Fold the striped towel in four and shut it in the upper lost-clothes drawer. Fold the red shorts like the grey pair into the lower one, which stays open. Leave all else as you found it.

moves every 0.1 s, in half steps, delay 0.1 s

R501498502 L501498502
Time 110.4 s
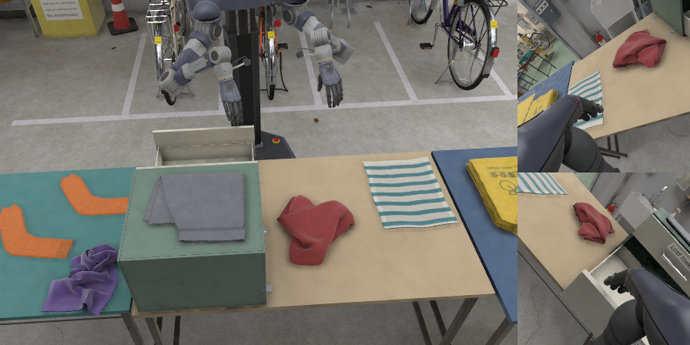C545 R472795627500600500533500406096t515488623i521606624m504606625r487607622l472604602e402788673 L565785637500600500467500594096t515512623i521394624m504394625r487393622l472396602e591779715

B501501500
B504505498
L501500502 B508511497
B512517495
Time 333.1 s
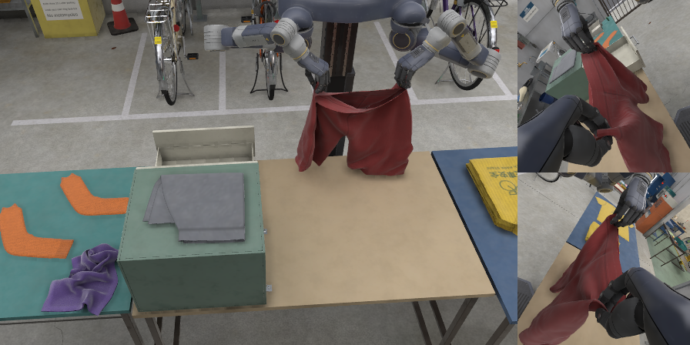C545 R547734584500600500599500485000t516544622i520559626m505557624r487553621l473554609e460710625 L625734588500600500596500527000t517456621i521441625m504442625r488447622l472445609e703734615

R500480508 L502480508
R500488506501500502500 L502488506
hold
hold
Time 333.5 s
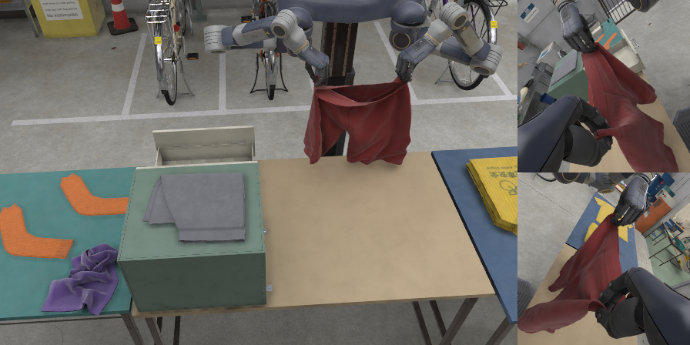C545 R547729586500600499599500484000t516544622i520559626m505557624r487553621l473554609e461710623 L625729590500600500596500527000t517456621i521441625m504442625r488447622l472445609e703730614

hold
hold
hold
hold
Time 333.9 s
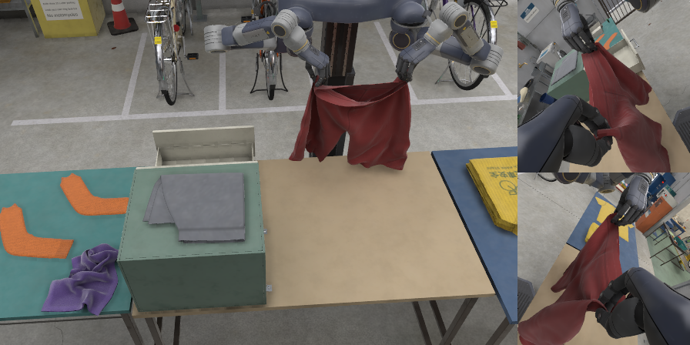C545 R547729586500600500599500484000t516544622i520559626m505557624r487553621l473554609e461710623 L625729590500600500596500527000t517456621i521441625m504442625r488447622l472445609e703730614

hold
hold
hold
hold
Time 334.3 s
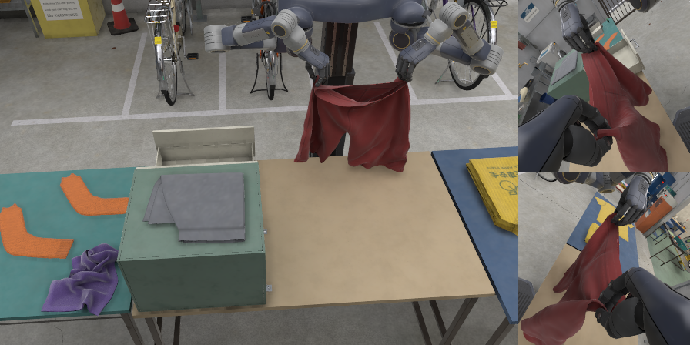C545 R547729586500600500599500484000t516544622i520559626m505557624r487553621l473554609e461710623 L625729590500600500596500527000t517456621i521441625m504442625r488447622l472445609e703730614

hold
hold
hold
hold
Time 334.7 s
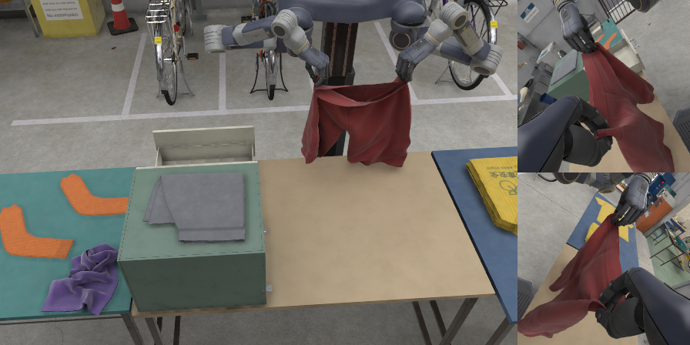C545 R547729586500600500599500484000t515544622i520559626m505557624r487553621l473554609e461710623 L625729590500600500596500527000t517456621i521441625m504442625r488447622l472445609e703730614

hold
hold
hold
hold
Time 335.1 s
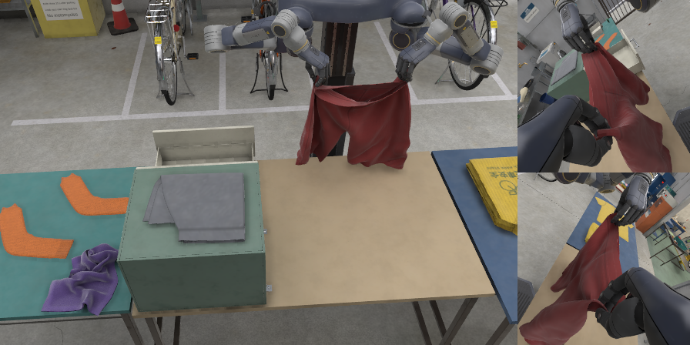C545 R547729586500600500599500484000t515544622i520559626m505557624r487553621l473554609e461710623 L625729590500600500596500527000t517456621i521441625m504442625r488447622l472445609e703730614

hold
hold
hold
hold
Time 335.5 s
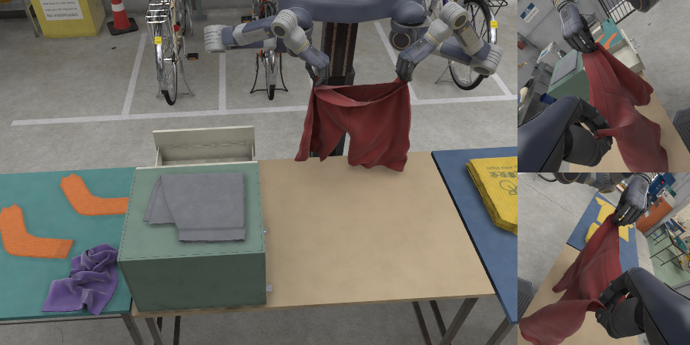C545 R547729586500600500599500484000t515544622i520559626m505557624r487553621l473554609e461710623 L625729590500600500596500527000t517456621i521441625m504442625r488447622l472445609e703730614

hold
hold
hold
hold
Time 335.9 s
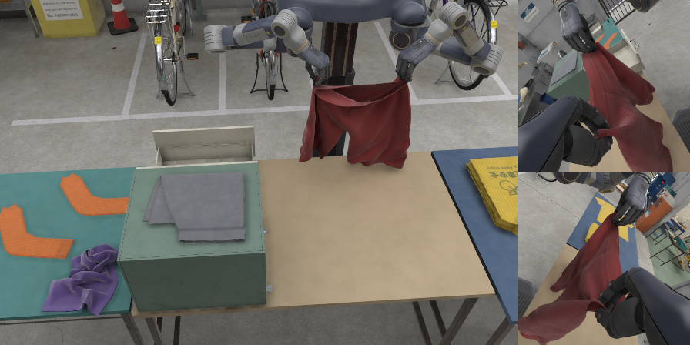C545 R547729586500600500599500484000t515544622i520559626m505557624r487553621l473554609e461710623 L625729590500600500596500527000t517456621i521441625m504442625r488447622l472445609e703730614

hold
hold
hold
hold
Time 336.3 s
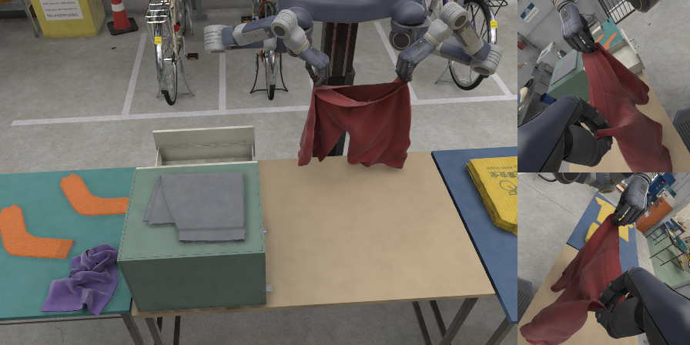C545 R547729586500600500599500484000t515544622i520559626m505557624r487553621l473554609e461710623 L625729590500600500596500527000t517456621i521441625m504442625r488447622l472445609e703730614

hold
hold
hold
hold
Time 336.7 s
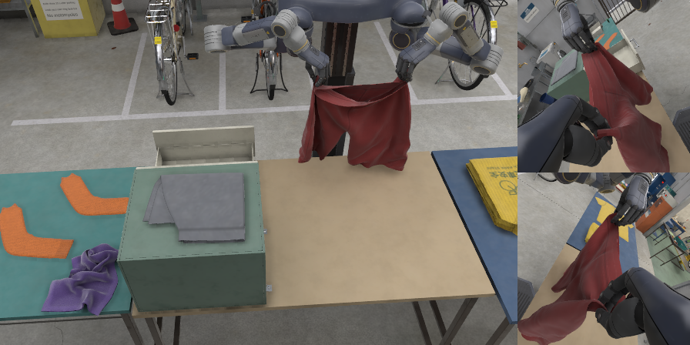C545 R547729586500600500599500484000t515544622i520559626m505557624r487553621l473554609e461710623 L625729590500600500596500527000t517456621i521441625m504442625r488447622l472445609e703730614

hold
hold
hold
hold
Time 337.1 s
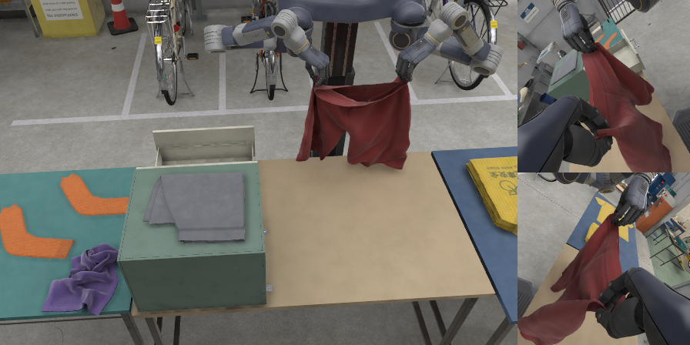C545 R547729586500600500599500484000t515544622i520559626m505557624r487553621l473554609e461710623 L625729590500600500596500527000t517456621i521441625m504442625r488447622l472445609e703730614

hold
hold
hold
hold
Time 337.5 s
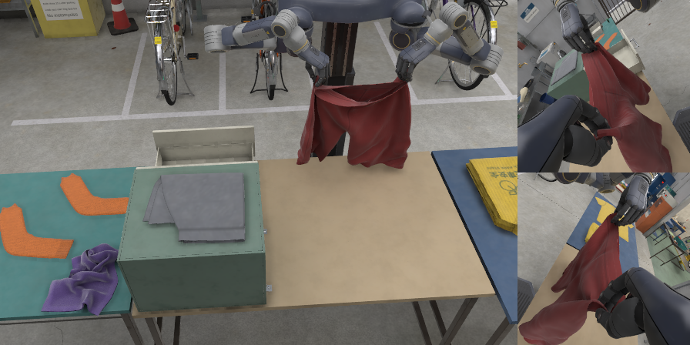C545 R547729586500600500599500484000t515544622i520559626m505557624r487553621l473554609e461710623 L625729590500600500596500527000t517456621i521441625m504442625r488447622l472445609e703730614

hold
hold
hold
hold
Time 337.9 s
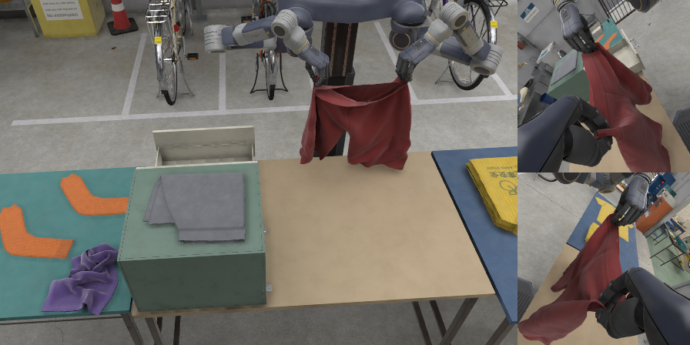C545 R547729586500600500599500484000t515544622i520559626m505557624r487553621l473554609e461710623 L625729590500600500596500527000t517456621i521441625m504442625r488447622l472445609e703730614

hold
Re499514490
Re504534470
Re507548459
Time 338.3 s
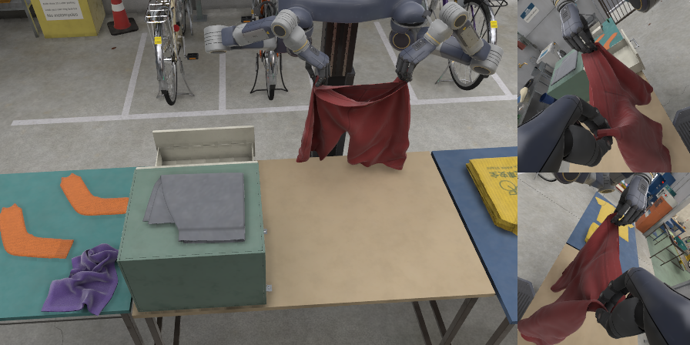C545 R547729586500600500599500484000t515544622i520558626m505557624r487553621l473554609e461713620 L625729590500600500596500527000t517456621i521441625m504442625r488447622l472445609e703730614

Re510546460
hold
hold
hold
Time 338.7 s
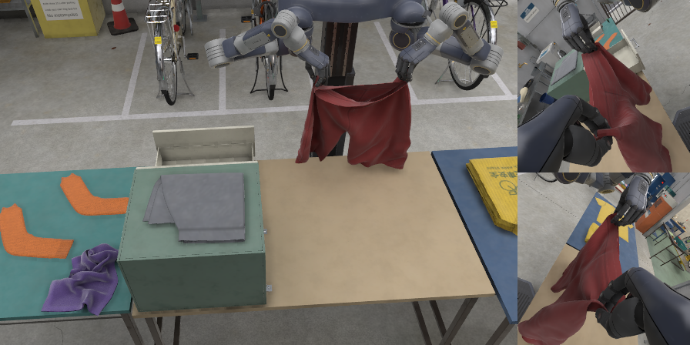C545 R547729585500600500599500484000t515544622i520558626m505557624r487553621l473554609e462719615 L625729590500600500596500527000t517456621i521441625m504442625r488447622l472445609e703730614

hold
B493500500
B479500500
B463500500
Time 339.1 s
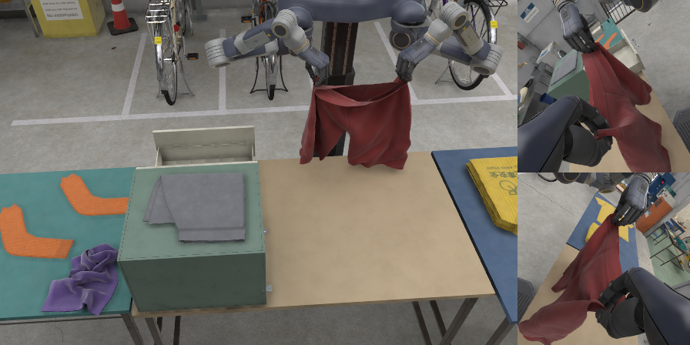C545 R547730586500600500599500484000t515544622i520558625m505557624r487553621l473554609e462719616 L625729590500600500596500527000t517456621i521441625m504442625r488447622l472445609e703730615

L500494521498500501500 B452500500
B446500500
B447500500
B455500500
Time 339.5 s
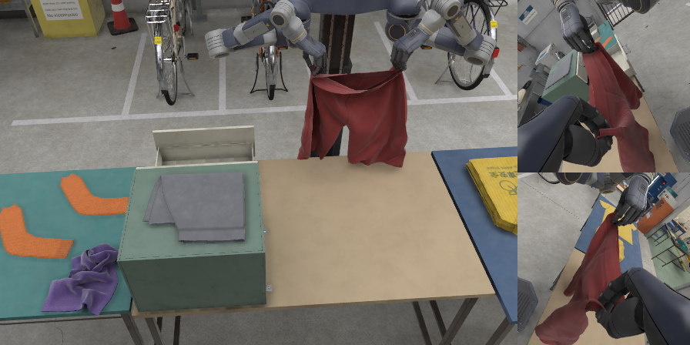C545 R546729607500600499599500484000t515544622i520558625m505557624r487553621l473554609e461719636 L624729611500600500596500527000t517456621i521441625m504442625r488447622l472445609e702730635

B468500501
B484500501
hold
hold
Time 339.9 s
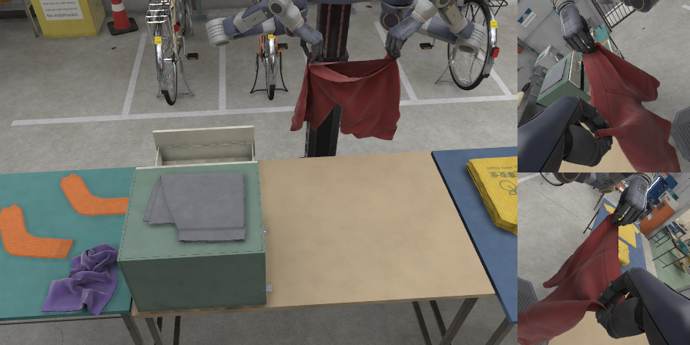C545 R545729623500600499599500485000t515544622i520558625m505557624r487553621l473554609e461719650 L623729627500600500596500527000t517456621i521441625m504442625r488447622l472445609e701730650

hold
hold
hold
hold
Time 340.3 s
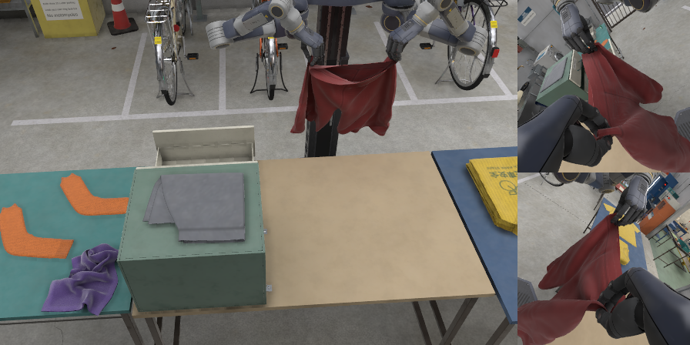C545 R545730619500600500599500485000t515544622i520558625m505557624r487553621l473554609e461719650 L623730624500600501596500527000t517456621i521441625m504442625r488447622l472445609e701730649

hold
hold
hold
hold
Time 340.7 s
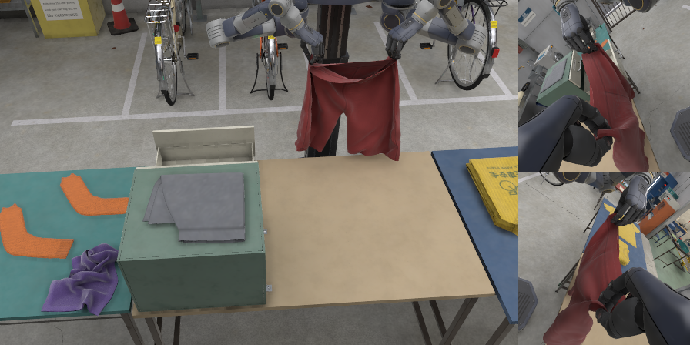C545 R545729621500600500599500485000t515544622i520558625m505557624r487553621l473554609e461719650 L623729625500600500596500527000t517456621i521441625m504442625r488447622l472445609e701730649

hold
R500506506e500508500 L500506506e500508500
R499524504e500524500 L499522504e499524498
R501540502e499540498 L501540502e500540500
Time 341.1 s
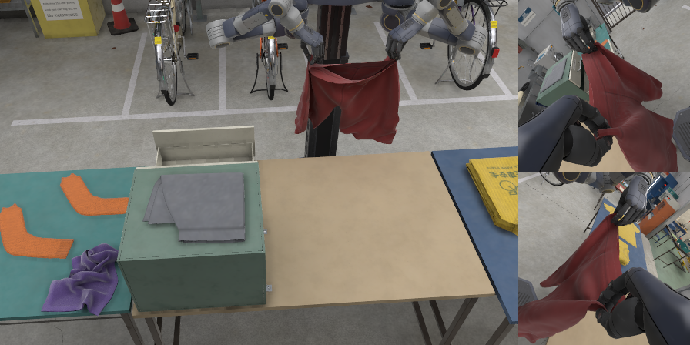C545 R545730621500600500599500485000t515544622i520558625m505557624r487553621l473554609e461719650 L623730625500600500596500527000t517456621i521441625m504442625r488447622l472445609e701731649

R500546500e499546498 L500548500e500548500
R500546500e500548500 L501548502e500550500
R499542504e500544500 L501542504e500544500
R500530506e501534498 L501530504e499532498
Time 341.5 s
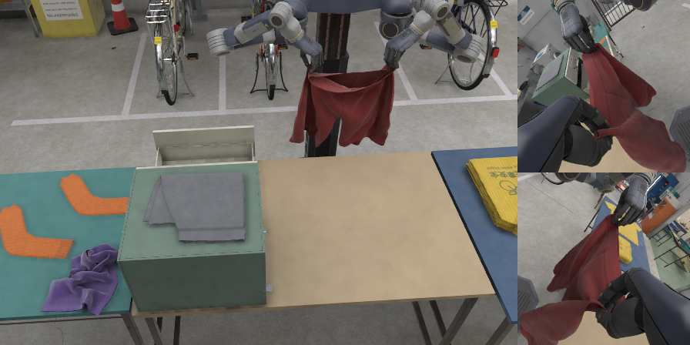C545 R545740620500600500599500485000t515544622i520558625m505557624r487553621l473554609e460729650 L623740625500600500596500527000t517456621i521441625m504442625r488447622l472445609e701741649

R499512504
hold
hold
hold
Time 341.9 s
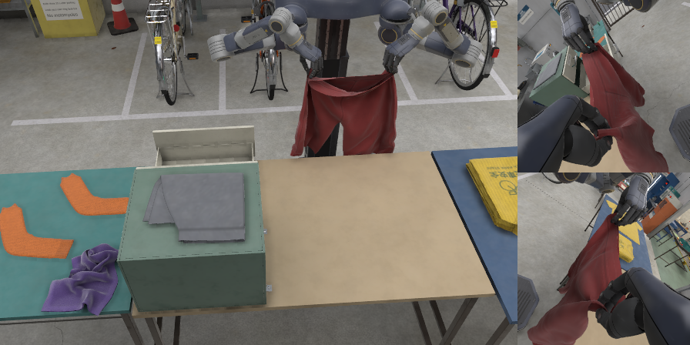C545 R545744621500600500599500485000t515544622i520558625m505557624r487553621l473554609e461734650 L623744625500600500596500527000t517456621i521441625m504442625r488447622l472445609e701745649

R501500502
hold
hold
R499506504 L501506504
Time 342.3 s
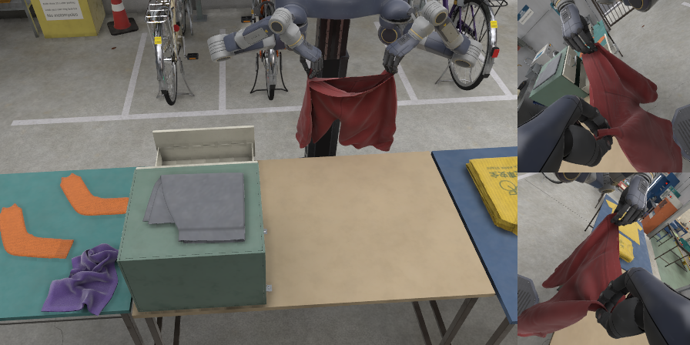C545 R545744620500600500599500485000t515544622i520558625m505557624r487553621l473554609e461734650 L623744625500600500596500527000t517456621i521441625m504442625r488447622l472445609e701745649

R500514506 L500516506
R500526508 L500528508
R498538509 L501538510
R496548509 L501548510
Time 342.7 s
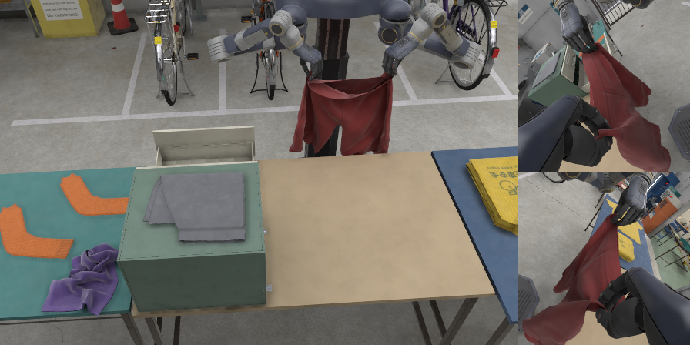C545 R545748621500600500599500485000t515544622i520558625m505557624r487553621l473554609e460736651 L623748626500600500596500527000t517456621i521441625m504442625r488447622l472445609e702748651

R498552509e493536521 L500552508
R498554509e496536522 L500554506e498548523
R498556507e498540521 L502554506e498548530
R499554504e500540521 L502556506e494550531
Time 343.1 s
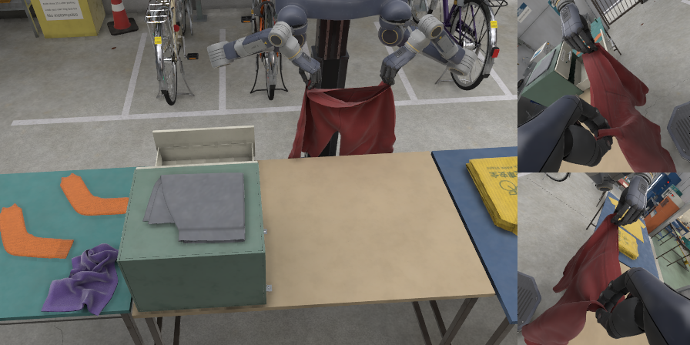C545 R545759623500600500599500485000t515544622i520558625m505557624r487553621l473554609e459745655 L623759627500600500596500527000t517456621i521441625m504442625r488447622l472445609e701759655

R499554504500500500500e501540520 L502556506e490552532
R499554502e502540522 L501554504e490550532
R499554502r500499500e502540522 L501554504e486548533
R499556502e504538524 L501554502e484548533
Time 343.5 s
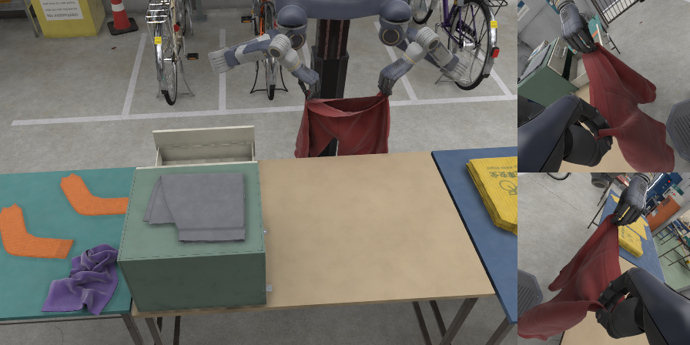C545 R545772623500600500599500485000t515544622i520558625m505557624r487553621l473554609e459754660 L624772627500600500596500527000t517456621i521441625m504442625r488447622l472445609e699770662

R500554500e506536523 L502554499e483548536
R499554498e506536523 L501554498e481546536
R499554496e508534521 L501554498e479540537
R498554494e509532518 L503554495e479536535
